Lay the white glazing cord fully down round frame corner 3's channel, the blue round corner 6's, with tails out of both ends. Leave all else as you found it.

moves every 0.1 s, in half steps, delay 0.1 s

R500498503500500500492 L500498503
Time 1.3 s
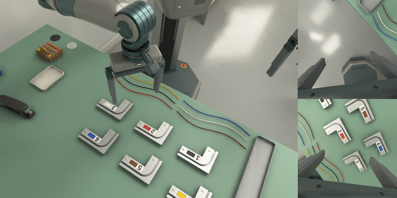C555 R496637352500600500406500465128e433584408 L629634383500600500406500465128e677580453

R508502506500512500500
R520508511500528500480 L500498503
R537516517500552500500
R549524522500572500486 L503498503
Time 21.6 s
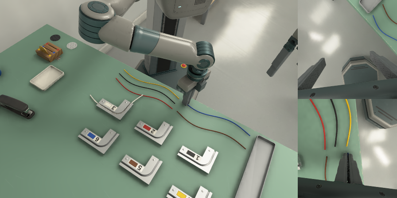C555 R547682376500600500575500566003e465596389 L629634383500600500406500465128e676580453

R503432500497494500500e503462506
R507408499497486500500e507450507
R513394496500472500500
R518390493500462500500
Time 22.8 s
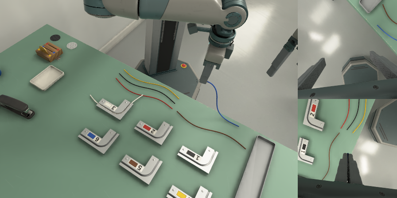C555 R555636372500600500526500597003e473574392 L629634383500600500406500465128e676580453

R484394507499450501500
R463402517500450500500
R439420526500450500500
R421438536501450501500
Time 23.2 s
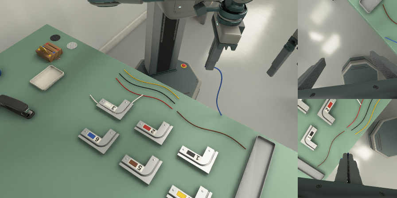C555 R553619372500600499498501600003e471569395 L629634383500600500406500465128e676580453

R408460543501450501500e422494529
R402476546501450501500e412488539
R398490545501450501500e408498540
R398500542501450501500
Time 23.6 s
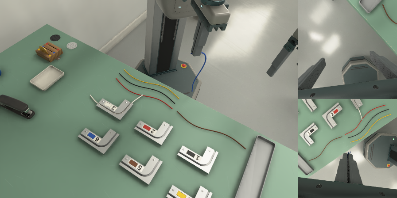C555 R538613379500600499470501595003e456568401 L629634383500600500406500465128e676580453

R397510529501450501500
R398522516501450501500
R401534497501452501500
R408546478501452501500
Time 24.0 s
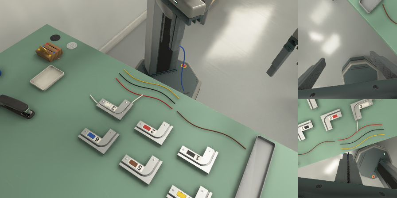C555 R521615383500600500444501583003e441575406 L629634383500600500406500465128e676580453

R418554460500450500500e445556518
R428560447499450501500e457550514
R434564436496456504500
R434568427490464507500
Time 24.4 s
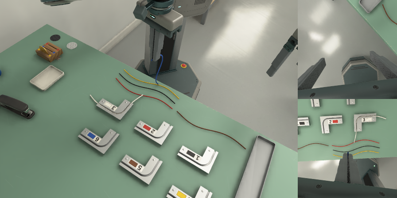C555 R509623377501600500425500567003e434582408 L629634383500600500406500465128e676580453

R430576420484478513500
R428584416479488515500
R430592415473496518500
R434598416470498518500
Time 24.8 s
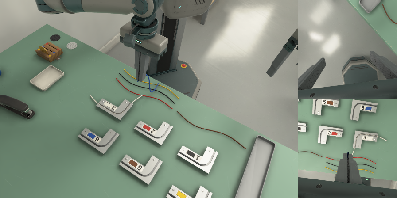C555 R496637363495600492416500554003e428591410 L629634383500600500406500465128e676580453

R440606422469500520500e480540508
R445610428469500517500
R454612436469500517500
R459610442472500517500
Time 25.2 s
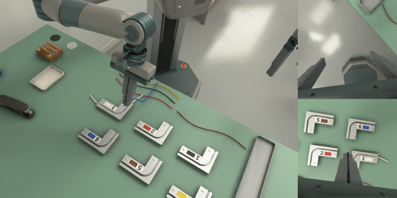C555 R486655350484596477416499554003e425598412 L629634383500600500406500465128e677580453

R465596447474500514500
R469578452479500513500
R475556460482500510500
R482534467487500507500
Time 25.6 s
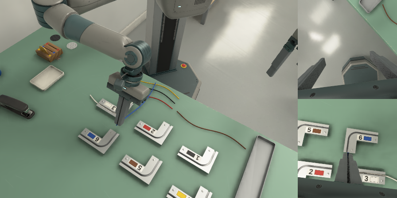C555 R480669341477591466416499554003e425603412 L629634383500600500406500465128e677580453

R489518480
R494506491496500501500
hold
hold
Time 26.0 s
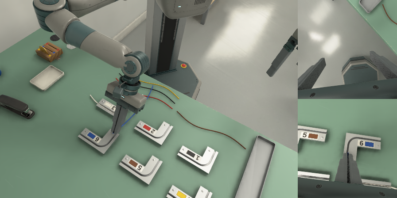C555 R478674337475588461416500554003e425605411 L629634383500600500406500465128e677580453

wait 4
R503496503
hold
hold
R494500489493500504500
R487504473486500508500
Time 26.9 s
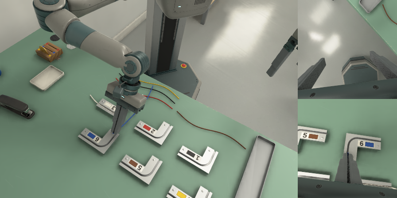C555 R478674337475588460416500554003e425605411 L629634383500600500406500465128e677580453

R476508459479500513500
R471508453477502514500
R472506460483512511500
R478502472490524507500
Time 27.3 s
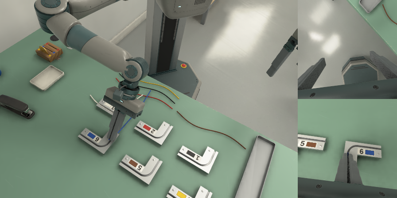C555 R474676330469582452416500554003e425606411 L629634383500600500406500465128e677580453

R485498482496536504500
R486496489499544501500
R489496491499548501500
R487496493500550500500
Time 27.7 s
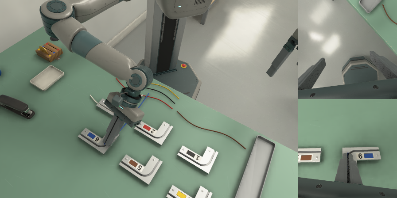C555 R471676327458580457428500570003e431607406 L629634383500600500406500465128e677580453

R487496493500550500500
R489496494500550500500
R487496496499550501500
R486496497499548501500
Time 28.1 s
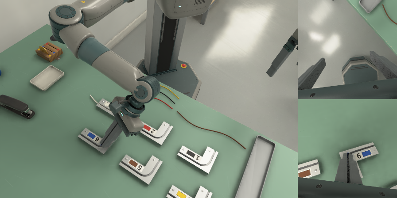C555 R468676325447580473454500589003e441608399 L629634383500600500406500465128e677580453

R486498497499548501500
R486496500500548500500
R484496501500550500500
R484496501500550500500
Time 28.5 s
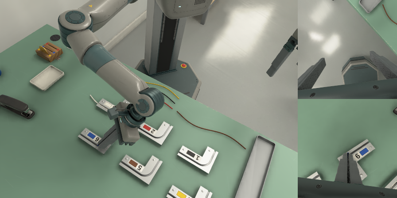C555 R466676324441580488480500598003e448609395 L629634383500600500406500465128e677580453

R484498504499548501500
R483498506499548501500
R484496507499548501500e551494478 Le497504497
R484496510499550501500e554492478
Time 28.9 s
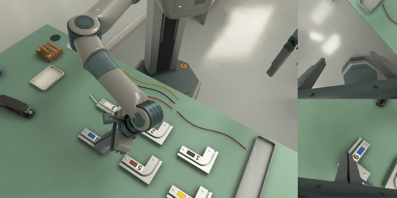C555 R463677325440580505508500600003e456610391 L629634383500600500406500465128e677580453

R486494511499550501500e554492481
R487496513500548500500e554494481 Le496504496
R486496514499548499500e551498481
R486494514499546499500
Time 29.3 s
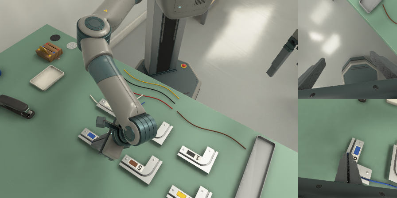C555 R461676326444580522536500593003e463608388 L629634383500600500406500465128e676580453

R479496521499538501500
R472496528499528501500
R460496534e473488510
R453498538499508499500
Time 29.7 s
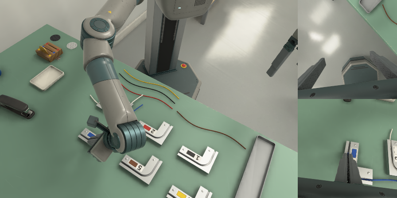C555 R456676330448580531552501585003e462608389 L629634383500600500406500465128e676581453

R452498536496504490500
R452500536490502482500
R453500532483500472500
R456500532478500463500
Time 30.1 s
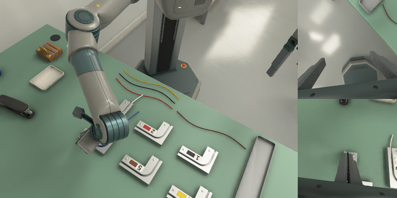C555 R448677335455585528553501585003e448605395 L629634383500600500406500465128e676580453

R457504531475500460500
R460508531475502457500
R463514528475500457500
R464516527475500460500
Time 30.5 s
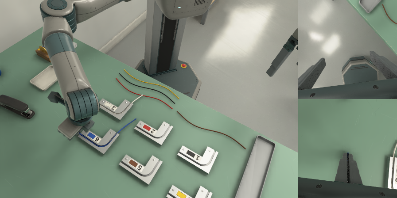C555 R441678339476596515553500585003e427605409 L629634383500600500406500465128e676580453

R469512522478500466500
R474506520482500473500
R486500514489500483500
hold
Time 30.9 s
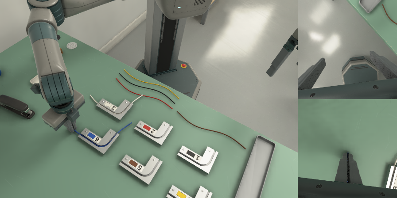C555 R436680342492600504553501585003e416608421 L629634383500600500406500465128e676581453

R500498503499500496500
hold
hold
hold
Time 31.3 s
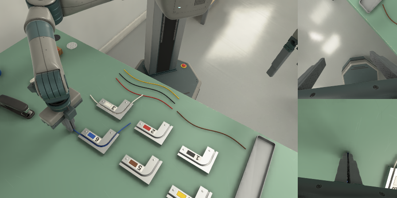C555 R436680342494600504553500585003e415608422 L629634383500600500406500465128e676581453

hold
R500496503500500500513
hold
hold
hold
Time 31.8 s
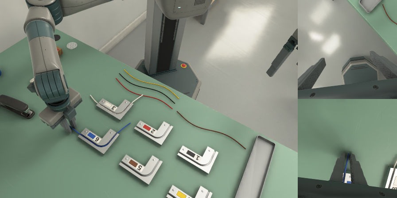C555 R436680342494600504553500585016e415608422 L629634383500600500406500465128e676581453

R503488503
R503474503
R506450503
R510424504
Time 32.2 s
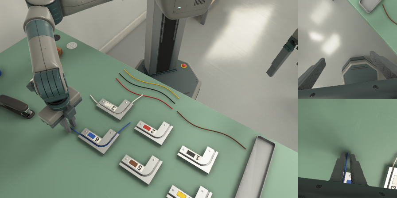C555 R436677342494600504553500585016e415607422 L629634383500600500406500465128e676581453

R527408507500500500524
R552400510499500499500
R578402513497500497540
R595410516496500496540
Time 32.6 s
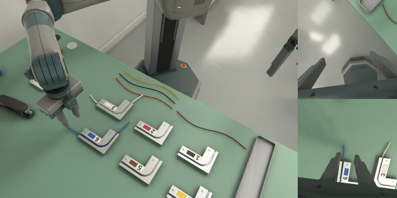C555 R443662343495600503553500585064e416603421 L629634383500600500406500465128e676581453

R599420518496500493540
R593434518496500493538
R576446515497500494524
R555462510499500496500
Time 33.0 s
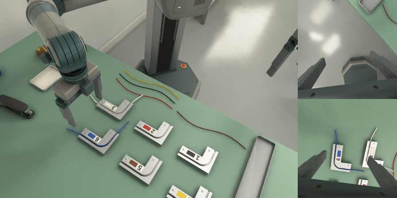C555 R458651346498600500553501585128e418600419 L629634383500600500406500465128e676581453

R535476507
R520486506500500497500
hold
hold
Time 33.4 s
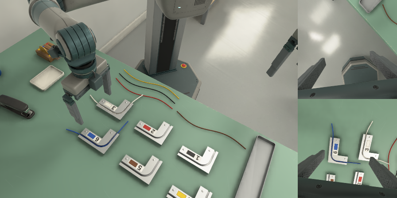C555 R462648346500600500553500585128e419599418 L629634383500600500406500465128e676581453

hold
hold
hold
hold
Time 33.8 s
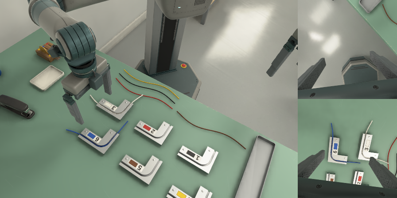C555 R463648346500600500553500585128e419599418 L629634383500600500406500465128e676581453

hold
hold
hold
hold
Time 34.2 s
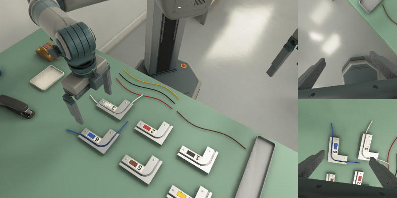C555 R463648346500600500553500585128e419599418 L629634383500600500406500465128e676581453

done
